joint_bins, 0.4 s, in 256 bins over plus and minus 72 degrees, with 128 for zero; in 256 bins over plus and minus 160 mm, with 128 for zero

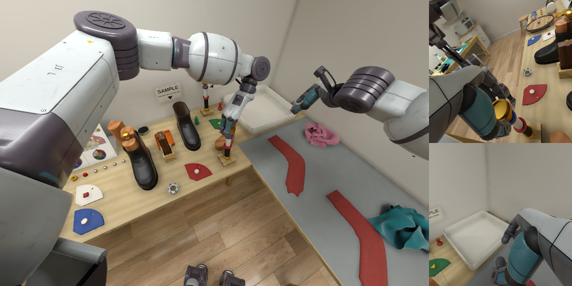R joints 86 63 -74 122 43 -66 102, 702 -211 1119, 25 43 -87, 89 -45 4, 18, tips 24 31 133, 25 85 135, 9 55 93. L joints 109 19 -109 83 122 -102 -137, 616 39 1021, -3 2 -100, 95 -33 -3, 44, tips 21 -23 153, 34 -87 154, 9 -87 154. Torso joints 532. Base. Camera 148 13 1502, 61 12 -78, 20 -98 0

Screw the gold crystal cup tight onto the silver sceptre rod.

128 128 128 128 128 129 128 40 128 128 128 128 128 128 128 128 128 128 128 128 128 128 128 128 63 128 128 128 128 128 128 128 128 128 128 128 128 128
